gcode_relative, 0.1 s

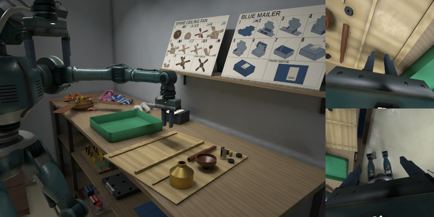R 403 -99 424, 0 0 -100, 0 -100 0, 110. L 606 316 131, 1 0 -100, -98 21 -1, 26. Base. Camera 982 -603 477, -39 88 -26, 92 40 1

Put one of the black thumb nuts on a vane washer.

M100 (base) 16.8 0.5 -2.6
